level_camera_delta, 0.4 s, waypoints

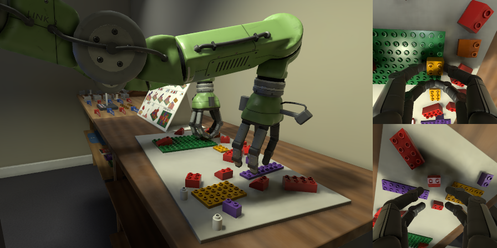R 147 202 510, -11 99 9, -64 0 -77, 43, tips 18 -29 147, 18 29 147, -18 29 146, -18 -29 147. L 73 235 823, 6 99 -11, 92 -1 40, 25, tips 18 20 146, 18 -20 145, -18 -5 141, -18 5 141. Base. Camera 1018, 0 23 97, 100 0 0

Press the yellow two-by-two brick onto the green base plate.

R501500501500500500499t500499500i500500500m500500500r500500500 L500499500498500501485t500474488i500536483m500519489r500481489 B500500500
